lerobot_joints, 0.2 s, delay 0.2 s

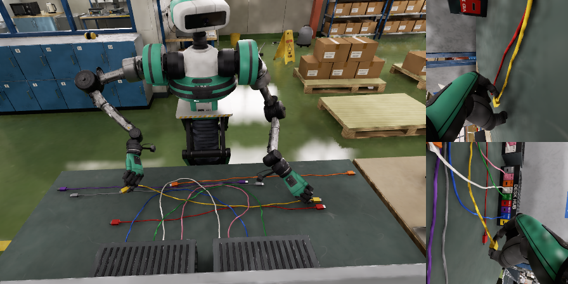R joints 30 83 -73 129 -16 -49 42, 400 -325 86, 45 -54 -71, 77 64 0, 7, tips 15 32 124, 16 63 126, 7 45 63, -10 44 55, -22 42 51. L joints -4 30 -13 101 -27 -70 20, 425 424 13, -9 71 -70, -99 -13 0, 21, tips 15 -22 124, 15 -72 125, 6 -43 74, -10 -40 66, -21 -39 60. Torso joints 338. Base. Camera 1079 38 795, -81 0 -59, 2 100 -3
{"right_j1.pos": 29.9, "right_j2.pos": 83.4, "right_j3.pos": -73.3, "right_j4.pos": 129.2, "right_j5.pos": -15.6, "right_j6.pos": -49.1, "right_j7.pos": 42.0, "right_grip.pos": 7, "right_thumb_x.pos": 15.2, "right_thumb_y.pos": 32.4, "right_thumb_z.pos": 124.3, "right_index_x.pos": 16.0, "right_index_y.pos": 62.9, "right_index_z.pos": 125.7, "right_middle_x.pos": 6.9, "right_middle_y.pos": 44.9, "right_middle_z.pos": 62.6, "right_ring_x.pos": -10.0, "right_ring_y.pos": 43.5, "right_ring_z.pos": 55.4, "right_little_x.pos": -21.7, "right_little_y.pos": 41.8, "right_little_z.pos": 50.8, "left_j1.pos": -4.1, "left_j2.pos": 30.5, "left_j3.pos": -13.0, "left_j4.pos": 101.1, "left_j5.pos": -27.2, "left_j6.pos": -69.7, "left_j7.pos": 20.2, "left_grip.pos": 22, "left_thumb_x.pos": 15.0, "left_thumb_y.pos": -21.9, "left_thumb_z.pos": 124.1, "left_index_x.pos": 15.1, "left_index_y.pos": -71.8, "left_index_z.pos": 125.5, "left_middle_x.pos": 6.5, "left_middle_y.pos": -43.3, "left_middle_z.pos": 74.4, "left_ring_x.pos": -9.9, "left_ring_y.pos": -40.0, "left_ring_z.pos": 66.4, "left_little_x.pos": -21.5, "left_little_y.pos": -39.0, "left_little_z.pos": 59.9, "t1.pos": 337.7, "forward.pos": 0.0, "left.pos": 0.0, "turn_left.pos": 0.0}

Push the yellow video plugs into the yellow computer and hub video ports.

{"right_j1.pos": 29.9, "right_j2.pos": 83.4, "right_j3.pos": -73.3, "right_j4.pos": 129.2, "right_j5.pos": -15.6, "right_j6.pos": -49.1, "right_j7.pos": 42.0, "right_grip.pos": 0, "right_thumb_x.pos": 16.7, "right_thumb_y.pos": 46.7, "right_thumb_z.pos": 120.2, "right_index_x.pos": 17.8, "right_index_y.pos": 49.0, "right_index_z.pos": 121.4, "right_middle_x.pos": 6.9, "right_middle_y.pos": 44.4, "right_middle_z.pos": 63.0, "right_ring_x.pos": -10.3, "right_ring_y.pos": 42.9, "right_ring_z.pos": 55.7, "right_little_x.pos": -21.2, "right_little_y.pos": 41.7, "right_little_z.pos": 51.1, "left_j1.pos": -5.9, "left_j2.pos": 32.3, "left_j3.pos": -12.4, "left_j4.pos": 102.6, "left_j5.pos": -25.3, "left_j6.pos": -67.1, "left_j7.pos": 19.0, "left_grip.pos": 22, "left_thumb_x.pos": 15.3, "left_thumb_y.pos": -22.4, "left_thumb_z.pos": 124.4, "left_index_x.pos": 15.0, "left_index_y.pos": -71.9, "left_index_z.pos": 125.7, "left_middle_x.pos": 6.4, "left_middle_y.pos": -43.3, "left_middle_z.pos": 74.5, "left_ring_x.pos": -9.9, "left_ring_y.pos": -40.0, "left_ring_z.pos": 66.5, "left_little_x.pos": -21.3, "left_little_y.pos": -39.1, "left_little_z.pos": 60.0, "t1.pos": 337.7, "forward.pos": -0.1, "left.pos": 0.0, "turn_left.pos": 0.0}
